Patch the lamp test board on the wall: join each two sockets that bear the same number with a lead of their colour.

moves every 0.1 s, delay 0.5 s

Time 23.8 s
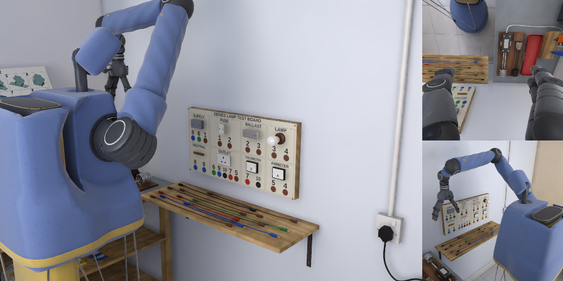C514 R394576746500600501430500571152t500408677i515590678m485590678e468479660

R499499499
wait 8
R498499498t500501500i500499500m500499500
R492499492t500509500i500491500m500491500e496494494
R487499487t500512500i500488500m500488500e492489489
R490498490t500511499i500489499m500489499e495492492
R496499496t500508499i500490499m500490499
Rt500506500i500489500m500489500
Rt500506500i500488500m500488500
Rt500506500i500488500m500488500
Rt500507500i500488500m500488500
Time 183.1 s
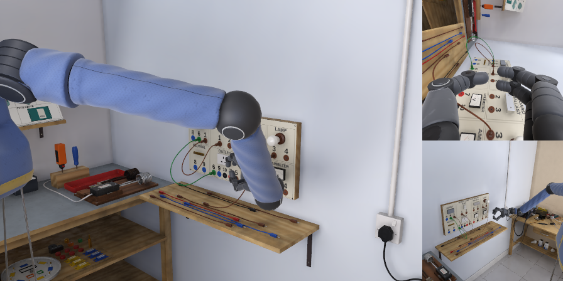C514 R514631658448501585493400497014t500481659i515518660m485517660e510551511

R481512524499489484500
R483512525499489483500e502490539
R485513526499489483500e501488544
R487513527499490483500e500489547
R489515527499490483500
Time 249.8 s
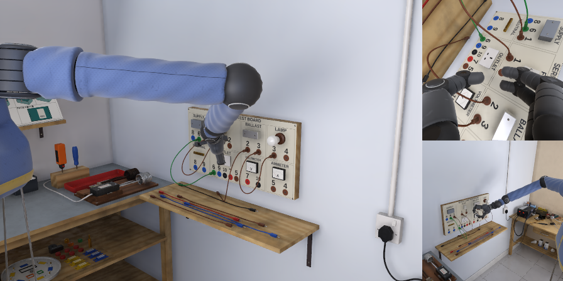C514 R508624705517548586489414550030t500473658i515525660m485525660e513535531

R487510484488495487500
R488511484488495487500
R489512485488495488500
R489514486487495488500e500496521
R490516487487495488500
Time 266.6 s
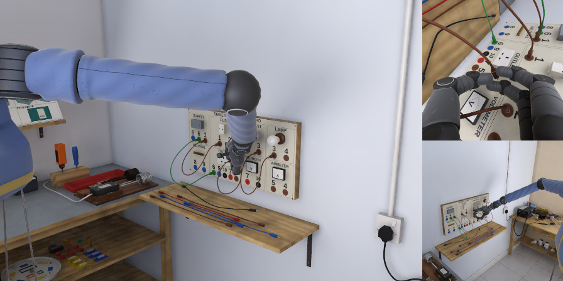C514 R520638707491551585485414549000t500489658i515515661m485498658e513541536

R504497504
R504498504
R503498504
R502498504
R502498503
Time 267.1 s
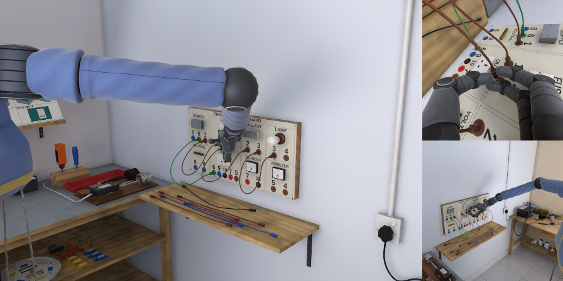C514 R512627720490551585492414550000t500489658i515515661m485498658e512539544

R501498501
R500498500
hold
hold
hold
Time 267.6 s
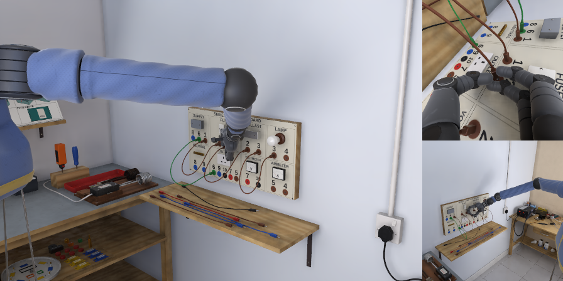C514 R515627723490551586492414550000t500489658i515515661m485498658e512540547

R500498500
R501498502t500518488i500480489m500489492
R502498503t500518487i500480488e499499510
R502499502
R503498502i500479488m500489492
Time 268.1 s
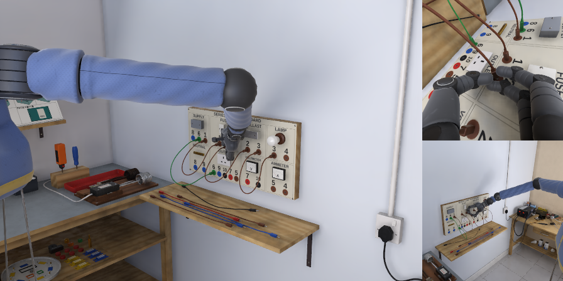C514 R515627723490551586492414550000t500489658i515515661m485498658e512540547

hold
hold
R501498500t500510494i500489495m500495496
R498498499500502500500t500501500i500499500m500499500
R495499498502507501500t500498500i500501500m500501500
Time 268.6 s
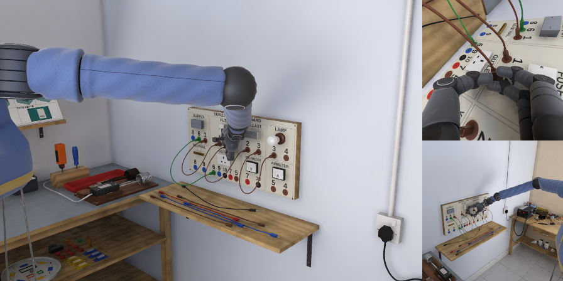C514 R516627724489551585491414550000t500489658i515515661m485498657e511539548

R493500497505512501500t500497500i500503500m500502500
R492501497507514501500t500496499i500505500m500503499
R493501499507515501500t500493500i500507499m500512500
R495502500507516501500t500495500i500503499m500515501
R496502501507515500500t500497501i500499499m500514502
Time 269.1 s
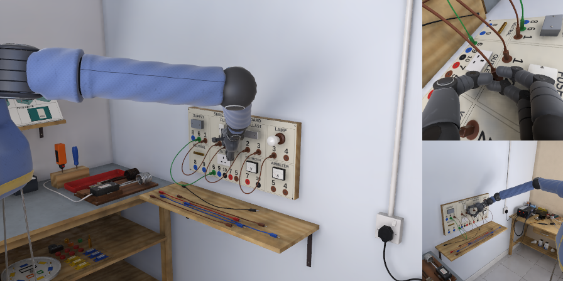C514 R516627724492550586493414550000t500488658i515515661m485499658e511539548

R497501501504509500500
Ri500497499
Rm500503501
Ri500499500
hold
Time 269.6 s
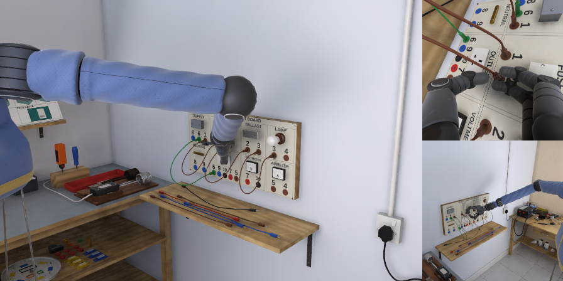C514 R514628724513541590506409540011t500482658i515521661m485509658e511545545

R499498499
Rt500504500i500496500m500496500
R498498499501500499500t500505500i500495500m500495500
Ri500495500m500495500
R498498499t500504500i500500499m500495500
Rt500503500i500501499m500495500
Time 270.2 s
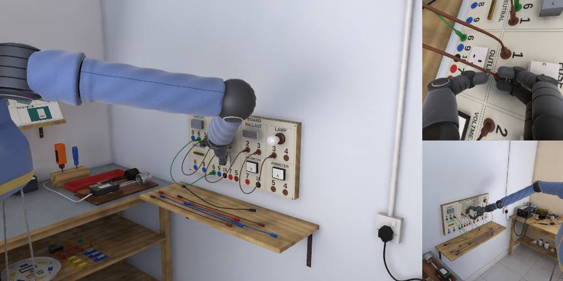C514 R514629724520538590510407537015t500481659i515518660m485518660e511547546

Rt500503500m500495500
Rt500504500m500495500
Rt500504500
Rt500503498i500496499m500497498
Rt500508493i500491496m500493495
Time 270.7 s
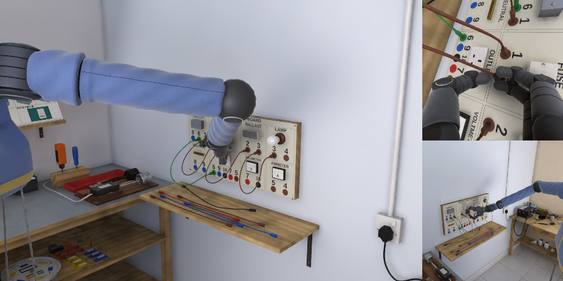C514 R514628724520537591509407536005t500487659i515515660m485512660e511548546

Rt500511491i500488494m500491493
R501497501m500492495
R504496504t500513491i500489495m500490495
R506495506t500515490i500489496m500490495
R507495506t500517488i500488495m500489494
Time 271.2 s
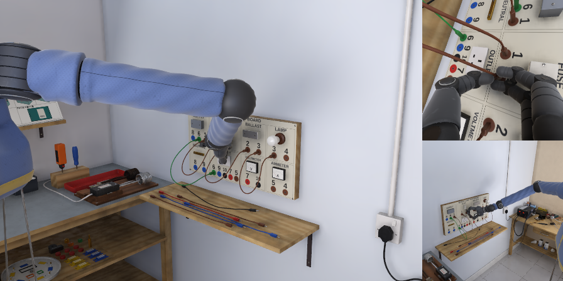C514 R514628724520537591509407536000t500491658i515516660m485507660e511548546

R509495507m500489494e499498508
R511494508i500488495
hold
R511495506
R511496506
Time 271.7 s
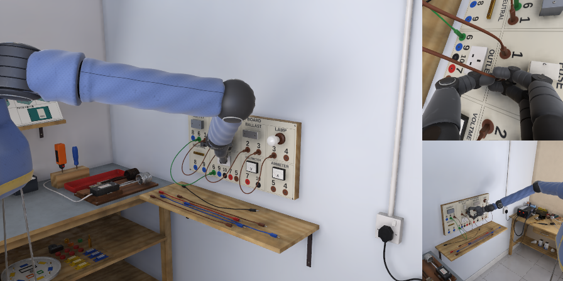C514 R514628725520537591509407536000t500493656i515509656m485502656e511548547

hold
hold
hold
R505496502t500516490i500491498m500493496
R499497499t500505496i500499501m500503500
R498497497t500493501i500507504m500514503
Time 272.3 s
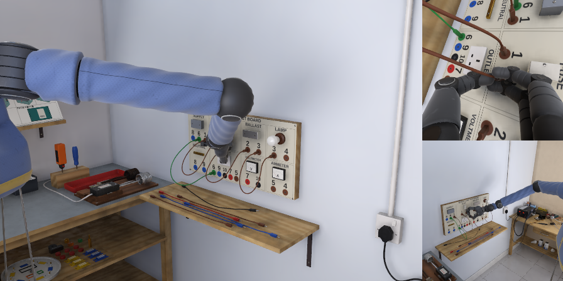C514 R514628725520537591509407536000t500492656i515508655m485500656e510547548

R499495495t500488502i500510504m500516503
R500491491t500487503i500511504m500518504
R500487486t500493501i500509503m500512503
R501485481t500498500i500506501m500504501
R500485476i500501500m500499500
R496485470i500498499e503489474
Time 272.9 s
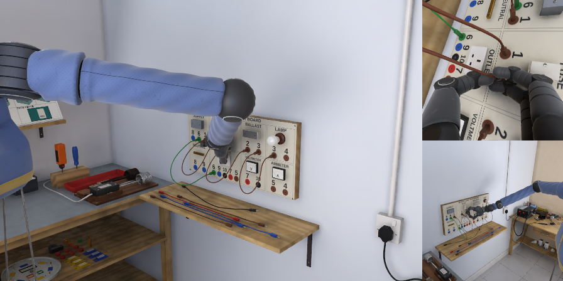C514 R514629725520537591509407536000t500489657i515511657m485506656e511548547

R491488464499501500500
R487496458494504501500
R487506453488508501500i500499500
R491513452485510501500i500499500
R494519453484511501500e500490488
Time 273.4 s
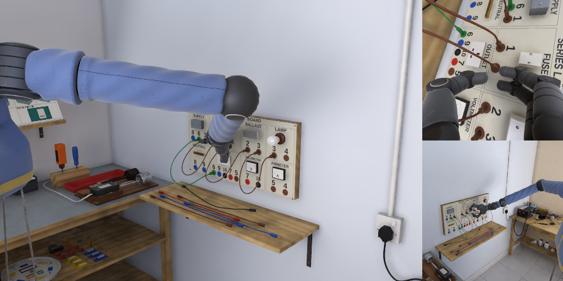C514 R515622715520537591509407536018t500480658i515521661m485519660e512544538

R498522453483511501500
R500523454483511501500
R502524454483512501500
R503524455483512501500
R505525455483512501500
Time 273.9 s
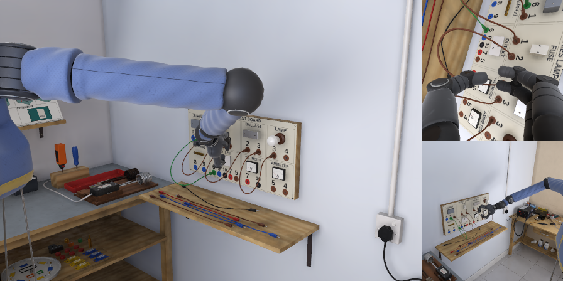C514 R511626690530552580516415550016t500480658i515519660m485518660e513538522

R507526456483512502500
R511527458483512502500e501502521
R516528462483512501500e501504526
R525527471483512501500e500506533
R533528483483512501500e499509543
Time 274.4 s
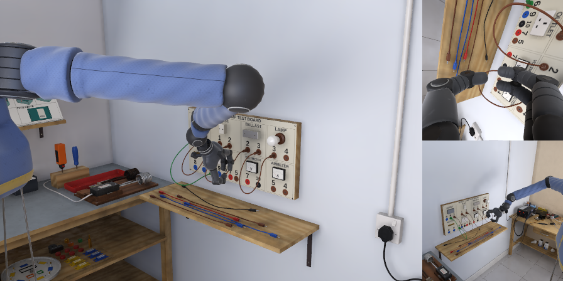C514 R512640664543573553529433568016t500480658i515518660m485518660e513536519

R540524502483512501500e496513559
R542521517483512501500e492514573
R534518523483511500500
R524516522485511500500
R514514516490507500500
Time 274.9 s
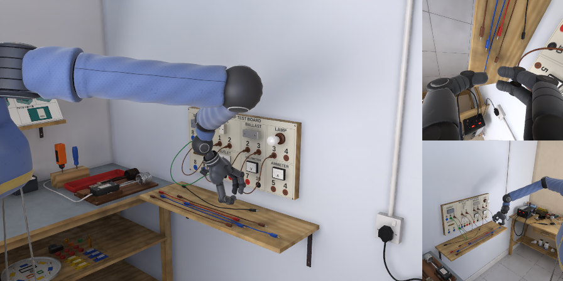C514 R523657644548585520546455577016t500480658i515518660m485518660e513537529

R508512509
R503507503
hold
hold
R499498501
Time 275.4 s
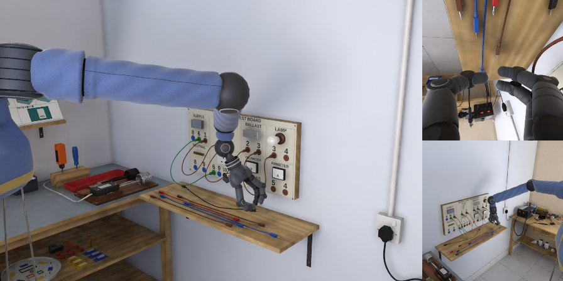C514 R542669652547587486562478575016t500480658i515518660m485518660e508544563

hold
hold
R499498500
hold
hold
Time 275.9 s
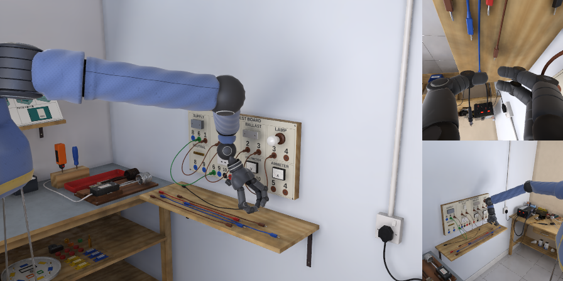C514 R543672654547587484563479575016t500480658i515518660m485518660e505547570

R500511503499501499500
R502525507498501497500
R502531508497501497500
R503528507498501497500
R502522504499501498500e488515521
R501514502
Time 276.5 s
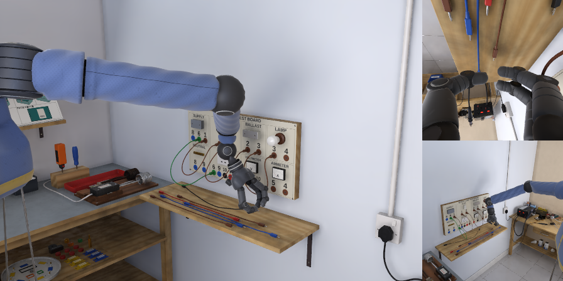C514 R544672654547587484563479575016t500480658i515518660m485518660e505547570

R500507501
R499504499
R499502499
hold
Rt500500501
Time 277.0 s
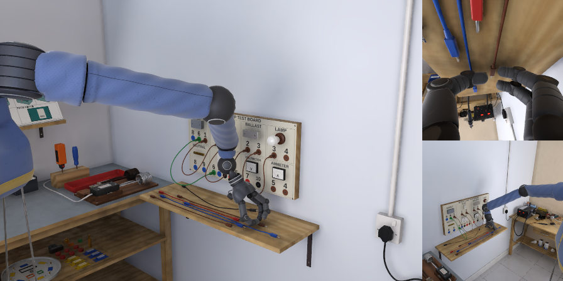C514 R546688658550584479564480575016t500480658i515518660m485518660e499556582

hold
Rt500504500i500496500m500496500
Rt500505500m500495500
Rt500505500i500496500
Rt500504500i500496501m500495500
Rt500504500i500496501m500495500
Rt500504500i500496501m500495500
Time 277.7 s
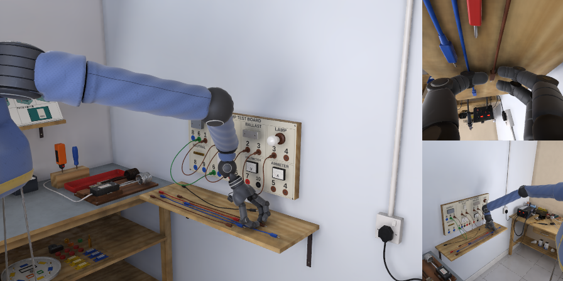C514 R546690659550584480563480575016t500480659i515518660m485518660e498558584

R498500498t500504500i500495500m500495500
Rt500499500i500499500m500495500
Rm500495500
Rt500502498i500498499m500499499
Rt500508496i500494498m500497497
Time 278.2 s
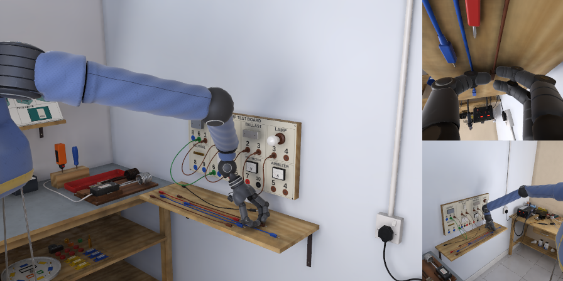C514 R546690659550584480564480574004t500486659i515515660m485511660e498558584

Rt500512493i500490496m500494495
Rt500513492i500488495m500493495
hold
R499499498
R498495498t500513492i500487494m500495498
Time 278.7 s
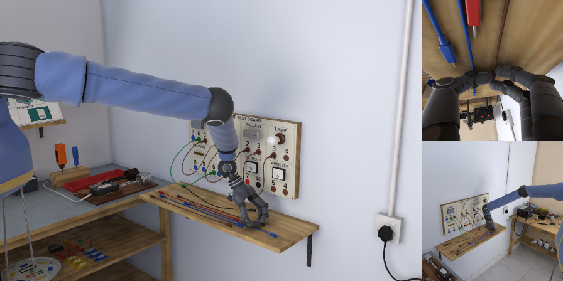C514 R546690659550584480564479574000t500487659i515514660m485505660e498558584

R497489497
R494480494t500511493i500487493m500496498
R492475492t500507496i500489495m500498500
R493482494t500506496i500490495m500499500
Rt500507496i500489495m500498499
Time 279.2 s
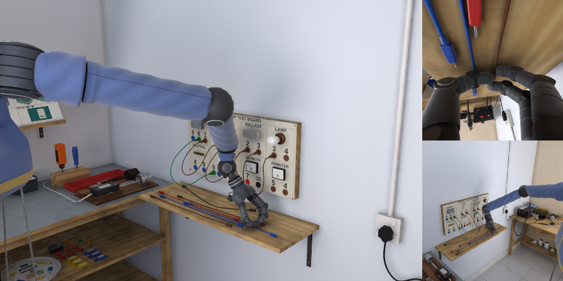C514 R546690659550584480563479574000t500489659i515515660m485501657e498558583

Rt500507496i500490495m500498499
Rt500505497i500491496m500499500
hold
hold
R498497498t500506496
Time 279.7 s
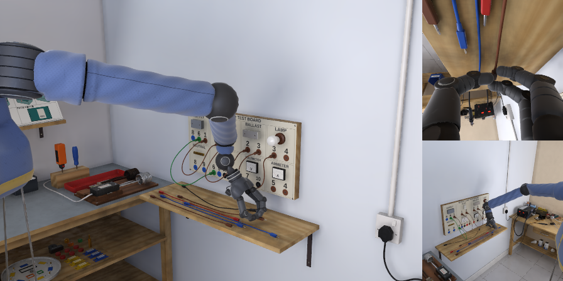C514 R544681656551584481563479575000t500490658i515516662m485502658e501553579

R498497497
hold
hold
hold
hold
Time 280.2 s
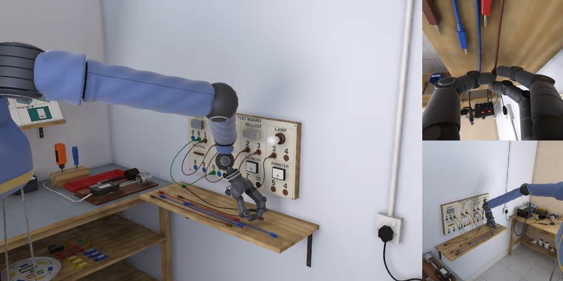C514 R544682656550584480563480575000t500490659i515515662m485502658e501553579

R496492496506494500500
R494486493511487500500t500508495i500490494m500497498
R494483489513485500500t500509494i500489494m500496498
R492484490514486500500t500511493i500487493m500495497
R492485491514486501500t500513491i500485492m500494496e513484438
